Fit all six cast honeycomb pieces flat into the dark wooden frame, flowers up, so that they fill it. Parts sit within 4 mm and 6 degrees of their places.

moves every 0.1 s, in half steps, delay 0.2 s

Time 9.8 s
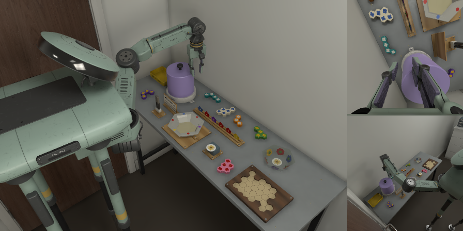C542 R519737597500600499407499462035e441692555

R538566513498462499500
R534584515497462497500
R534586510498464496500
R519556505501464496500e505522507
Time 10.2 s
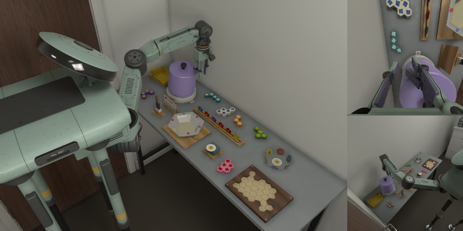C542 R527747600498600499422498437030e450697556

R513552503501462496500e503516505
R512554505500464497500
R507550504500468500500
R502536501500476500500
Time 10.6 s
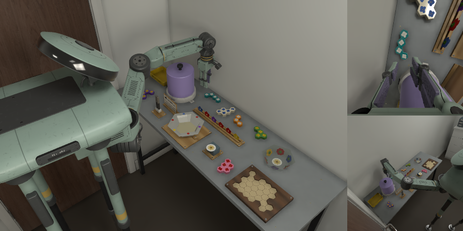C542 R531760601500600500443500418033e451701557

R500526500500484500500
hold
hold
hold
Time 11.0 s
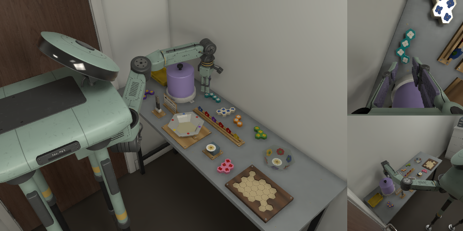C542 R531766601500600500454500411034e451704558

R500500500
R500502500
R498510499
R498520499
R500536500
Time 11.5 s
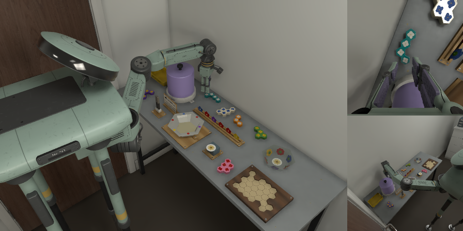C542 R531766601500600500454500411034e451704558

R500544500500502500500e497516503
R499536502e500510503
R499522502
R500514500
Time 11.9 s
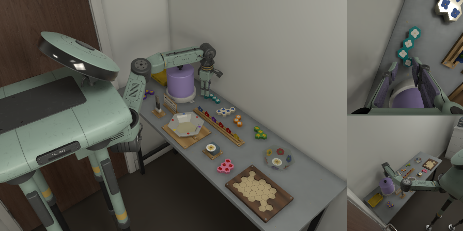C542 R531774601500600500453500412034e451707559

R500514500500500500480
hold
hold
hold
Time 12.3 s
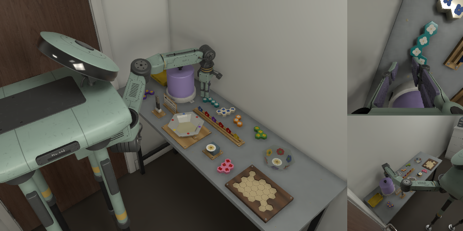C542 R531774601501600499453499412031e451708559

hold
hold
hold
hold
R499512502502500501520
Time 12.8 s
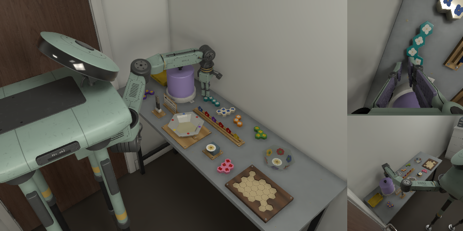C542 R531774601501600499453500412014e451708559

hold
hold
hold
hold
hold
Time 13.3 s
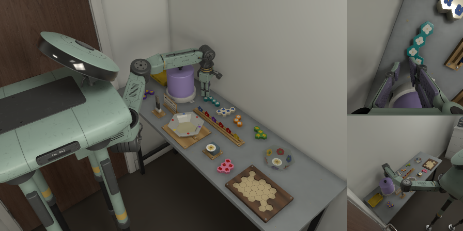C542 R531775601502600499453500412028e450708559

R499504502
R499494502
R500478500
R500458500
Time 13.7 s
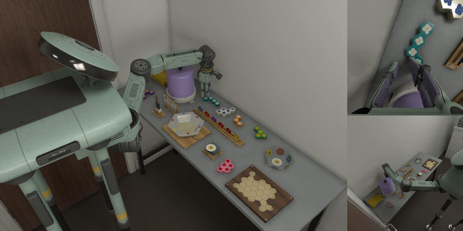C542 R531775601501600499453500412032e450708559

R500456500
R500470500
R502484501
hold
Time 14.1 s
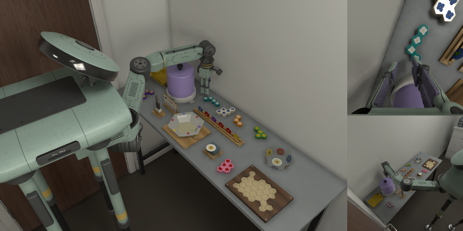C542 R531766601501600500453500412034e451705558

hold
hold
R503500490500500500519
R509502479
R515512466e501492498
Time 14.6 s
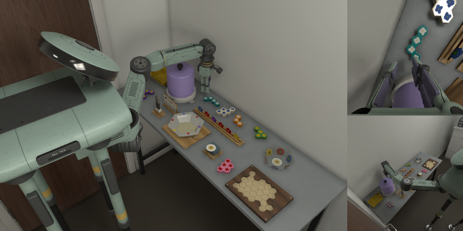C542 R531766601501600500453500412034e451704558

R519524458500498500500
R518536466
R509542479
R505534491
